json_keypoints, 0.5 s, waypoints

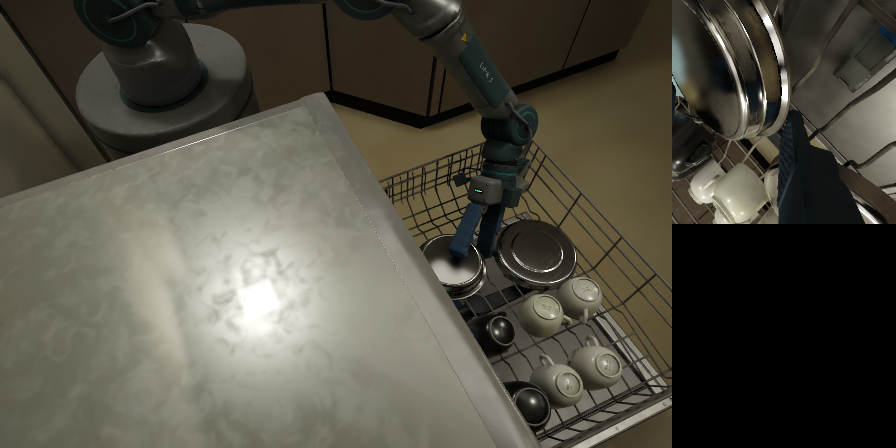R 513 465 330, 53 -39 -75, -15 83 -54, 80. Camera 858 65 1142, -54 16 -83, 38 92 -7
{"arm": {"points": [448.9, 512.6, 419.8, 520.0, 423.8, 356.8, 505.2, 506.6, 302.8]}}

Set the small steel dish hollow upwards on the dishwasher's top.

{"arm": {"points": [451.2, 508.2, 429.5, 520.3, 416.6, 368.5, 506.0, 497.9, 312.1]}}
